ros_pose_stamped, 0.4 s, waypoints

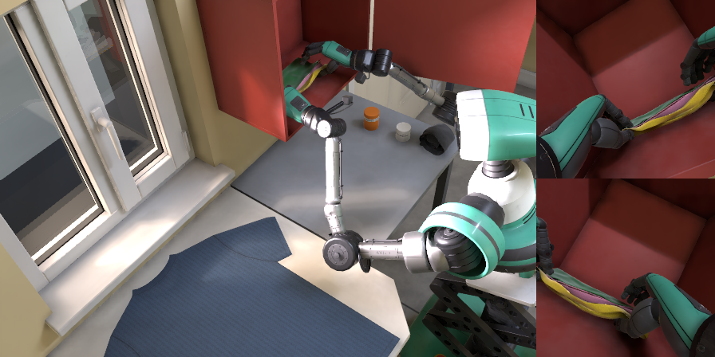R 732 -44 1126, 70 29 -65, 66 7 74, 34, tips 15 22 125, 22 72 125, 4 71 125, -13 72 121, -28 74 109. L 713 125 1118, 75 -18 -63, -65 -5 -76, 1, tips 14 -37 126, 20 -53 126, 4 -53 126, -12 -47 121, -28 -49 109. Base. Camera -142 1064 2169, 48 -48 -73, -77 -63 -9
right_pose: {position: {x: 0.7323, y: -0.0441, z: 1.1255}, orientation: {x: 0.574, y: 0.704, z: 0.369, w: 0.196}}
right_gripper: {position: 0.0343}
right_thumb: {thumb_x: 0.0153, thumb_y: 0.0221, thumb_z: 0.1247}
right_index: {index_x: 0.0215, index_y: 0.0715, index_z: 0.1251}
right_middle: {middle_x: 0.0037, middle_y: 0.0714, middle_z: 0.1252}
right_ring: {ring_x: -0.0126, ring_y: 0.0717, ring_z: 0.1214}
right_little: {little_x: -0.0275, little_y: 0.0738, little_z: 0.1094}
left_pose: {position: {x: 0.7126, y: 0.1246, z: 1.1181}, orientation: {x: -0.626, y: 0.651, z: -0.363, w: 0.230}}
left_gripper: {position: 0.0010}
left_thumb: {thumb_x: 0.0143, thumb_y: -0.0369, thumb_z: 0.1257}
left_index: {index_x: 0.0205, index_y: -0.0529, index_z: 0.1264}
left_middle: {middle_x: 0.0037, middle_y: -0.0529, middle_z: 0.1259}
left_ring: {ring_x: -0.0120, ring_y: -0.0466, ring_z: 0.1213}
left_little: {little_x: -0.0276, little_y: -0.0487, little_z: 0.1094}
base: {forward: 0.0000, left: 0.0000, turn_left: 0.000}

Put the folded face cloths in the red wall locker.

right_pose: {position: {x: 0.6822, y: -0.0463, z: 1.1282}, orientation: {x: 0.585, y: 0.695, z: 0.368, w: 0.199}}
right_gripper: {position: 0.0362}
right_thumb: {thumb_x: 0.0153, thumb_y: 0.0207, thumb_z: 0.1247}
right_index: {index_x: 0.0212, index_y: 0.0736, index_z: 0.1251}
right_middle: {middle_x: 0.0036, middle_y: 0.0729, middle_z: 0.1253}
right_ring: {ring_x: -0.0126, ring_y: 0.0726, ring_z: 0.1214}
right_little: {little_x: -0.0276, little_y: 0.0751, little_z: 0.1094}
left_pose: {position: {x: 0.7126, y: 0.1245, z: 1.1180}, orientation: {x: -0.626, y: 0.651, z: -0.363, w: 0.230}}
left_gripper: {position: 0.0000}
left_thumb: {thumb_x: 0.0168, thumb_y: -0.0561, thumb_z: 0.1188}
left_index: {index_x: 0.0198, index_y: -0.0416, index_z: 0.1223}
left_middle: {middle_x: 0.0042, middle_y: -0.0471, middle_z: 0.1230}
left_ring: {ring_x: -0.0119, ring_y: -0.0461, ring_z: 0.1210}
left_little: {little_x: -0.0276, little_y: -0.0486, little_z: 0.1094}
base: {forward: -0.0001, left: 0.0001, turn_left: 0.000}
